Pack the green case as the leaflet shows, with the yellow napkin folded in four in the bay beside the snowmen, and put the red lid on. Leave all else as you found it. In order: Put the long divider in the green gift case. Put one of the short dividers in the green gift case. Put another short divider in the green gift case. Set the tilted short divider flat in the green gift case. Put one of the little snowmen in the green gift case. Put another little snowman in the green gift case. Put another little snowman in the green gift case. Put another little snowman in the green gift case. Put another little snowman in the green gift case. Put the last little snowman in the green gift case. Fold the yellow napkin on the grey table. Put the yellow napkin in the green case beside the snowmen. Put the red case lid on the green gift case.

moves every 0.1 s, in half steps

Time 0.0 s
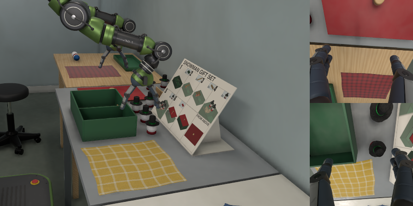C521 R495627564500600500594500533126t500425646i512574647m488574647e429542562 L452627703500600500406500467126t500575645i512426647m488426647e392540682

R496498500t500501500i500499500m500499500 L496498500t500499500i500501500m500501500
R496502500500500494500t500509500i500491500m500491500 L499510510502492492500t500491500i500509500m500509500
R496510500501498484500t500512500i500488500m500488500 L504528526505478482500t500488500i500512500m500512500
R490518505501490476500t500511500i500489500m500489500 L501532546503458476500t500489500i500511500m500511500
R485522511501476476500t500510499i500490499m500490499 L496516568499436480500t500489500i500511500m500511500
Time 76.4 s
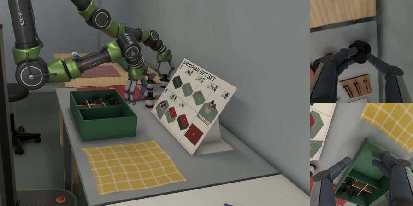C521 R490620564500600500447500415045t500468645i512531647m488530646e401588523 L526640718514599501599486510019t500518645i512483646m488482646e433559669

L491404486500504500500
L480384469500508500500
L461384442500516500500
L443398415500524500500
L425426388500534502500
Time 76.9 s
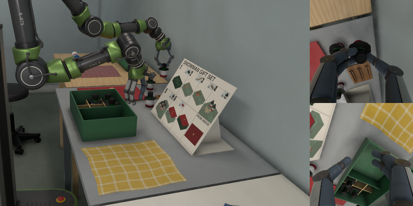C521 R490620564500600500447500415045t500468645i512531647m488530646e401588523 L522621711514599501599486503019t500518645i512483646m488482646e424569662

L412452371500540502500
L406474359498544502500
L403488355498546500500
L403494353498546500500
L403498353498546500500
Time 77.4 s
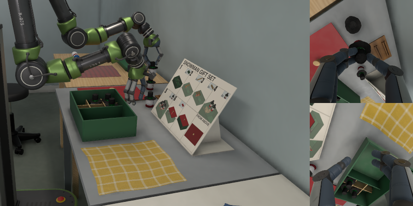C521 R490620564500600500447500415045t500468645i512531647m488530646e401588523 L504614685514599497596486476019t500518645i512483646m488482646e407581648

L403498351498546502500
L403500351498548502500
L403500351498548502500
L403500351498548500500
L401500353498546500500
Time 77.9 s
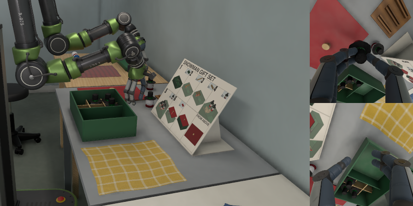C521 R490620564500600500447500415045t500468645i512531647m488530646e401588523 L486614656512599493584486447019t500518645i512483646m488482646e389587635

L401500353498546500500
L403500353498546500500
L403500353498548500500
L403500353498548500500
L403500353498546500500
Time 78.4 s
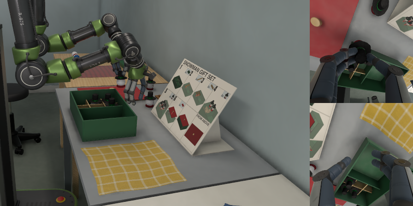C521 R490620564500600500447500415045t500468645i512531647m488530646e401588523 L467614628509599490564486424019t500518645i512483646m488482646e370588628

L403500353498546500500
L408500359498544500500
L417502377498540502500
L432502400498532502500
L456502434498522500500
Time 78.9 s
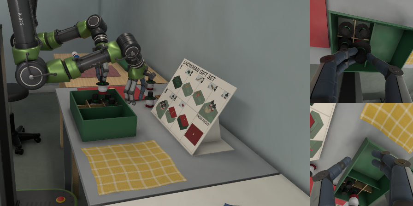C521 R490620564500600500447500415045t500468645i512531647m488530646e401588523 L450614602506599488540487409018t500518645i512483646m488482646e357586632

hold
hold
hold
hold
R496498500
hold
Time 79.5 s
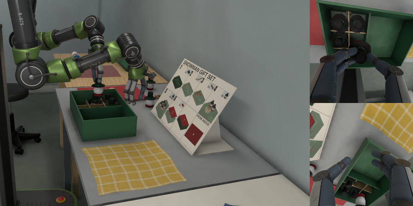C521 R490620564500600500447500415045t500468645i512531647m488530646e401588523 L447614598505599487535486408018t500518645i512483646m488482646e355585633

hold
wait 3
L498526502500498500500
L496554502
L494582502
L494594502500498500500
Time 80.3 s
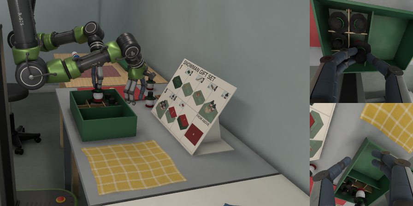C521 R490620564500600500447500415045t500468645i512531647m488530646e401588523 L447623598505599487536486408018t500518645i512483646m488482646e354585633

L496596502
L498590500
L498572500
L498554500t500495498i500504499m500506498
L496532500t500498500i500501500m500502500
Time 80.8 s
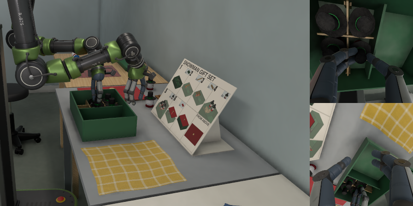C521 R490620564500600500447500415045t500468645i512531647m488530646e401588523 L447638598505599487537486408019t500518645i512483646m488482646e352584633

L498518500t500501500i500499500m500499500
Lt500502500i500498500m500498500
Lt500503500i500496500m500496500
Lt500503500i500496500m500496500
hold
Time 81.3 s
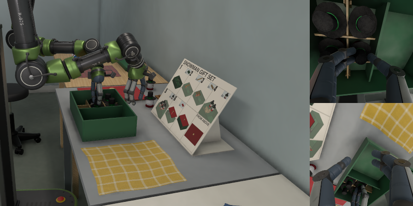C521 R490620564500600500447500415045t500468645i512531647m488530646e401588523 L447640599505599487537486408026t500522645i512479646m488478647e352584633

Lt500502500i500497500m500498500
hold
R500500506 L498492500t500501500m500499500
R506502542504494498500 L498460504t500501500
R515506585508486496500 L503426514502496500500t500505500i500496500m500496500
R524510629512480493500 L519414553504486502500t500508500i500493500m500493500
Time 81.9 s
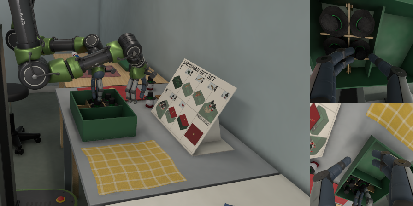C521 R491621571502600502450503413045t500468645i512531647m488530646e403587524 L447633600505599487538486408034t500526645i512476646m488475647e352584633

R527512659514476493500 L536426598506474502500i500493500
R530512673516474493500 L548450635506464504500t500504500
R533514680518472493500 L555468657506460506500
R533514682520472493500 L558478665508458506500
R533514682520472493500 L558482667508456506500
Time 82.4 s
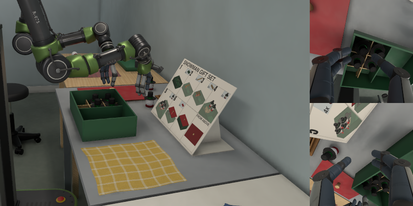C521 R498624605504599513467514407045t500468645i512531647m488530646e416584534 L457624626505600492559491419045t500531645i512470646m488470647e359586627

R533512680520472493500 L558484667510456505500
R532512674520474493500 L560484669508456508500
R527510651518476495500 L560486669508456508500
R521510621514482497500 L558486663508458508500
R512506575 L550486641508462506500
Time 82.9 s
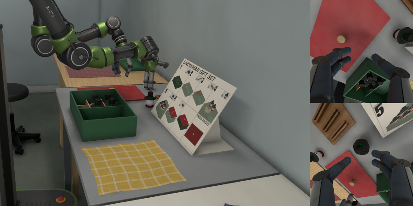C521 R504627636504597524483524404045t500468645i512531647m488530646e430576550 L469622659501600498580497440045t500531645i512470646m488470647e378588630

L541486614506470506500
L524490573504480504500
hold
hold
R498498498
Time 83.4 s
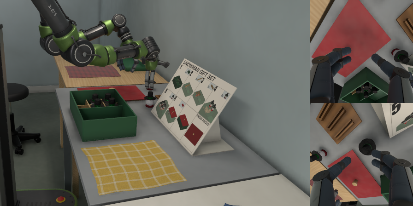C521 R505627639504597525484525405045t500468645i512531647m488530646e433574553 L473621671499600500586500449045t500531645i512470646m488470647e387587636

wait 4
L500496496
hold
hold
hold
R502532496502498500500
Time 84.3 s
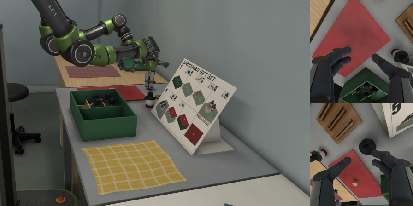C521 R505627639504597525484526405045t500468645i512531647m488530646e433573553 L473620671499600500586500449045t500531645i512470646m488470647e387587636

R506564496t500504500i500496500m500496500
R506582496t500512500i500488500m500488500
R504578496i500488500
R500552496500500498500t500512500i500488500m500488500
Rt500502500i500498500m500499500
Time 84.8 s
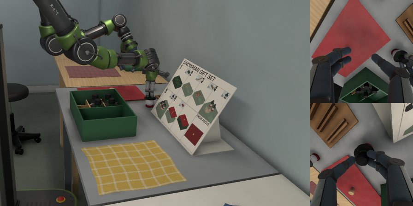C521 R506640639504597526485526405023t500479645i512519647m488520647e435572554 L473620671499600500586500449045t500531645i512470646m488470647e387587636

R498508498t500504499i500497499m500497499
Rt500507497i500496498m500495498
Rt500508497m500494498
hold
Rt500505499m500495499
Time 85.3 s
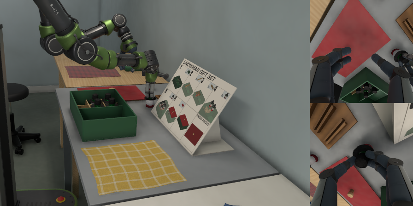C521 R506641639505597526485526405020t500481645i512517646m488519646e435572554 L473620671499600500586500449045t500531645i512470646m488470647e387587636

hold
R498492498
R496458496
R492418494500496500500
R467382486500488500500
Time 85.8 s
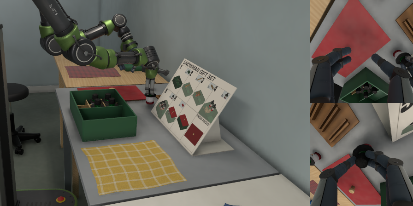C521 R505634639505597526486526404020t500481645i512517646m488520647e434573553 L473620671499600500586500449045t500531645i512470646m488470647e387587636

R438368474500476500500
R397388456500462500500t500505498m500494498
R368416444500450500500t500506498i500496499m500493498
R346450435500442502500t500507498i500495499m500492498
R336474431500438502500
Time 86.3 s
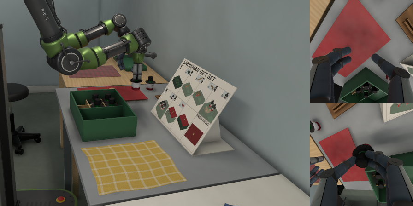C521 R484616630498597526513526404019t500482645i512517646m488519647e423580545 L473620671499600500586500449045t500531645i512470646m488470647e387587636

R332490430500436502500t500507498
R330498430498434502500
R330500430498434502500
R330500432500434502500
R330500432500434502500
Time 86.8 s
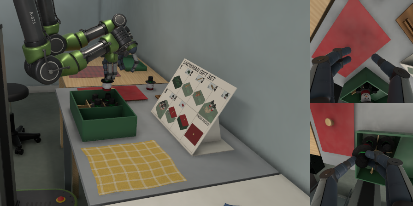C521 R451616617487597522552526418019t500482645i512517646m488519647e407586533 L473620671499600500586500449045t500531645i512470646m488470647e387587636

R334500434500436502500
R354502440500442502500
R383502451500454502500
R424502468500470502500
hold
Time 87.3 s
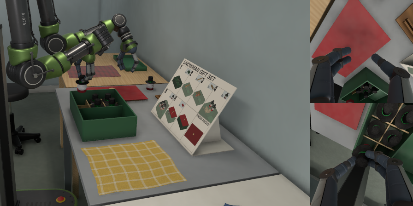C521 R427616607481597517575526439019t500482645i512517646m488519647e396588524 L473620671500600500586500449045t500531645i512470646m488470647e387587636

R484500493t500505499i500496499
Rt500504499i500497499m500494498
R496498498500498500500
hold
R498504500
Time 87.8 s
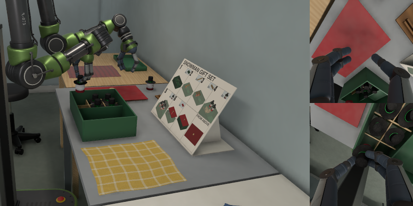C521 R426616607480597516576526440019t500481645i512517646m488519647e396588523 L473620671499600500586500449045t500531645i512470646m488470647e387587636

R498526502500500500500
R500552504498502502500
R500578502
R500590500
R498592498
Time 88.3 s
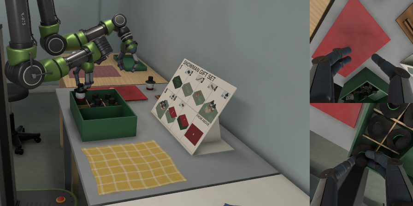C521 R426628607479597516575526440019t500481645i512517646m488519647e395588522 L473620671499600500586500449045t500531645i512470646m488470647e387587636

R498584498t500506498i500496499m500493498
R498568498t500507497m500492497
R498550498t500505498m500494498
R498532498t500501500i500499500m500498500
R498518498t500499501i500501500m500501500
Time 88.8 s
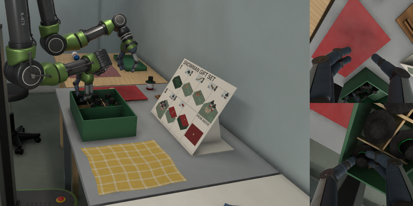C521 R426640607479597516575526440020t500481645i512517646m488520647e395588522 L473620671499600500586500449045t500531645i512470646m488470647e387587636

Rt500497500i500502500m500502500
Rt500497500i500504500m500504500
Rt500496500i500504500m500504500
Rt500497500
Ri500503500m500501500
hold
R500492498 L502500504
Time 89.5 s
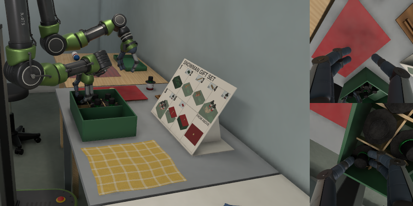C521 R426640607479597516575526439030t500476645i512522646m488524647e395588522 L473620671499600500586500449045t500531645i512470646m488470647e387587636

R500462498 L526504527500498500500
R506432492500502498500t500496500i500504500m500503500 L555508557500494500500
R528416464498510494500 L587514589500490500500
R556422435495520490500 L607516610500488500500
R583442405491530488500 L615518621500488498500
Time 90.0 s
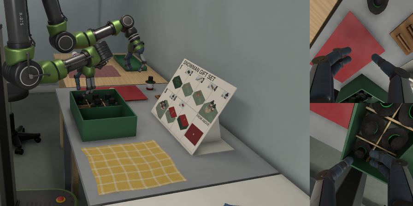C521 R429629603482597516573524436036t500472645i512526647m488526647e394588520 L485623682499600499588501452045t500531645i512470646m488470647e399584644

R596460388489536489500 L615516621502488498500
R601474380487538487500 L602512606502488498500
R603482376487538487500 L583508585502490498500
R605484376487538487500 L551504553
R605486374485538487500 L526502529
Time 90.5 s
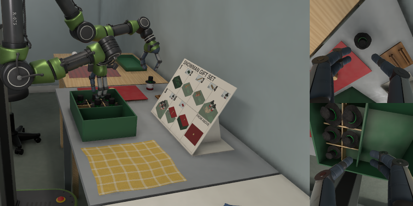C521 R449623581494599512557514419037t500472645i512527647m488526647e389588518 L504626702499600499591500459045t500531645i512470646m488470647e418573659

R605484376485538487500
R601486380483538489500
R588488397485532491500
R571490416488526493500
R547494445
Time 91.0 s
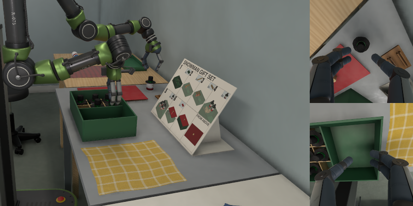C521 R468621559502600504537503407037t500472645i512527647m488526647e393588521 L505626703500600500591500459045t500531645i512470646m488470647e419573660

hold
R509498487498504498500
hold
hold
hold
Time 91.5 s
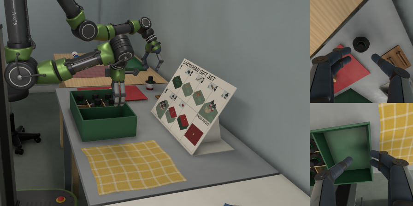C521 R472620556503600502533500406037t500472645i512527647m488526647e394588521 L505626703500600500591500459045t500531645i512470646m488470647e419573660

L498530496
L498562494t500496500i500504500m500505500
L498580494t500488500i500512500m500512500
L498574496502500500500m500512500
L498550498t500488500i500512500m500513500
